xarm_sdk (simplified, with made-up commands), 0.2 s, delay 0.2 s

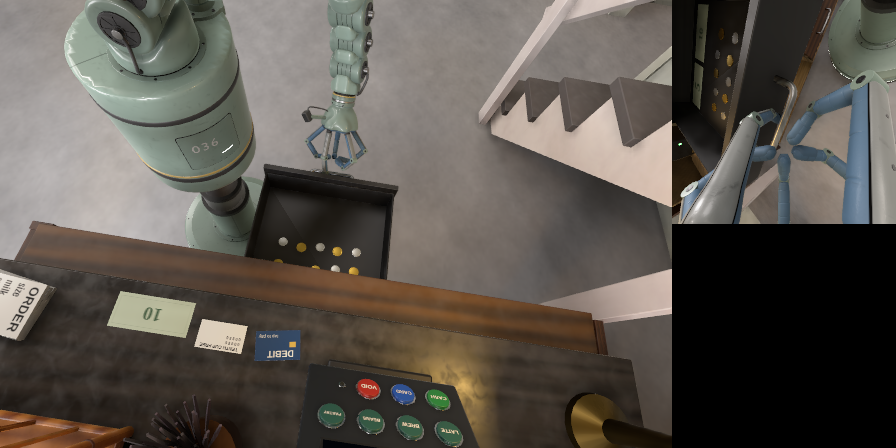R 262 250 31, 41 -42 -81, -7 87 -49, 11, tips 0 -4 193, 15 -5 133, 9 13 133, -9 13 133, -15 -5 133. Camera 627 -88 866, -26 29 -92, 60 80 8
arm.set_servo_cartesian([261.8, 250.4, 31.2, -148.9, 19.5, -164.3])
arm.set_gripper_position(53)
arm.move_thumb(0.0, -3.8, 193.4)
arm.move_index(15.3, -5.0, 133.2)
arm.move_middle(9.4, 12.9, 133.4)
arm.move_ring(-9.4, 12.9, 133.4)
arm.move_little(-15.3, -5.0, 133.2)

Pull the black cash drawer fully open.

arm.set_servo_cartesian([267.5, 244.1, 31.0, -149.0, 19.4, -164.4])
arm.set_gripper_position(64)
arm.move_thumb(0.0, 7.6, 188.1)
arm.move_index(15.0, -4.6, 133.8)
arm.move_middle(9.8, 12.7, 134.1)
arm.move_ring(-9.8, 12.7, 134.1)
arm.move_little(-15.0, -4.6, 133.8)
